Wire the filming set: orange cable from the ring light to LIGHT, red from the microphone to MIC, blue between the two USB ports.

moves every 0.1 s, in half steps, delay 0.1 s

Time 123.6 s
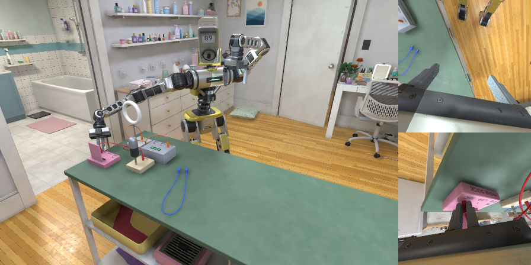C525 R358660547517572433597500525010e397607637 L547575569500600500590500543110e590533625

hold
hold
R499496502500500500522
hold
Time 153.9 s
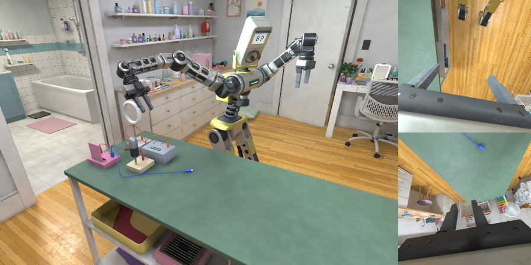C525 R441586502550572452569500572032e471543572 L631575556500600500568500574110e649533627

R500500500
hold
hold
L503500499
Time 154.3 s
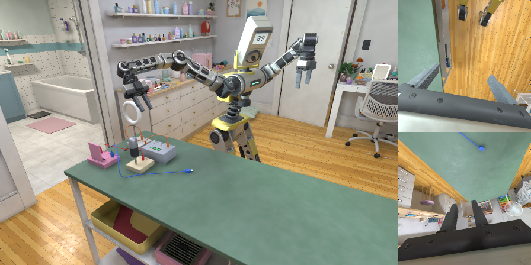C525 R440586503550572451570500571032e471543573 L630574555500600500569500573110e651533622

R501500498
hold
hold
R500498500501494503500
R501494503503488504500
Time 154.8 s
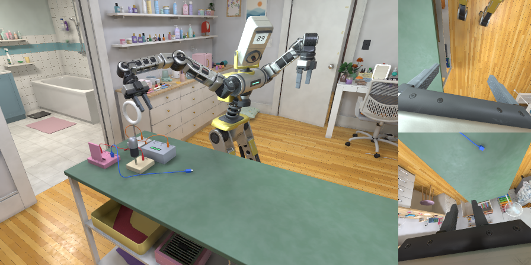C525 R441586503549572452570500571032e471543573 L631574555500600500569500573110e651533623

R508488511506480505500
R518486522505474507500
R530488530502470510500
R537494538498466513500
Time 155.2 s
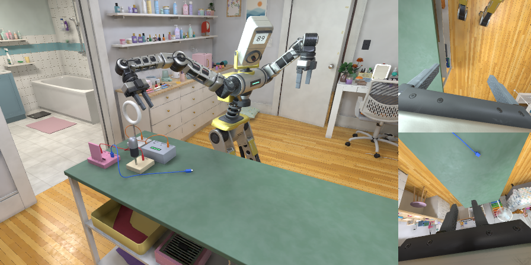C525 R442584505553576461559500581032e472543569 L631574555500600500569500573110e651533623

R535498533495468515500
R532502522493470514500e534456503
R526506515491468514500e555444464
R522508510490468515500e562448446
